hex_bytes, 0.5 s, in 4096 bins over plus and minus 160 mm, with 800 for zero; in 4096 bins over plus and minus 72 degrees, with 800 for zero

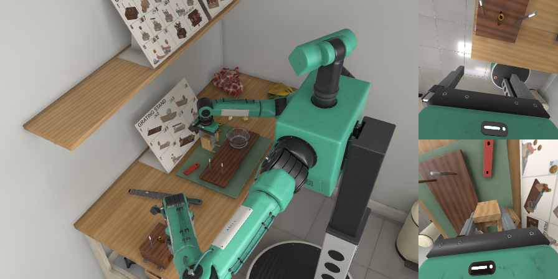R -84 1357 1399, 0 100 1, -83 0 55, 52. L -170 1282 804, 1 100 0, 51 0 86, 110. Base. Camera 1483, -4 69 72, 100 6 0

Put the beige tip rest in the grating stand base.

64364A5DC807801BB09EF800800800800800800000800800800
